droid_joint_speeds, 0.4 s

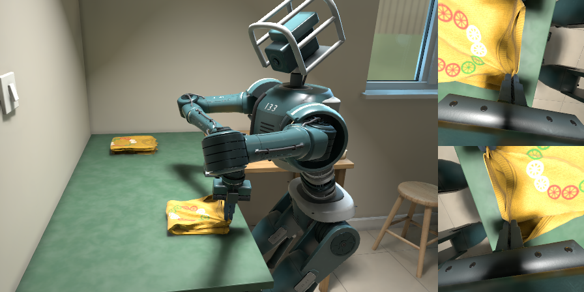R joints 82 27 -103 136 69 -78 20, 251 -41 44, 4 13 -99, 100 3 4, 2. L joints 99 35 -121 144 68 -63 17, 243 96 42, 4 -13 -99, -99 9 -5, 3. Torso joints 314. Base. Camera 436 1079 616, -15 -93 -33, -99 15 3

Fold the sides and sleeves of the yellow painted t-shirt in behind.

[0.12, 0.07, 0.18, -0.05, 0.35, -0.02, -0.17, 0.98, 0.16, 0.11, 0.15, -0.02, 0.41, 0.00, -0.15, 0.97, 0.000, 0.000, 0.000, 0.000]
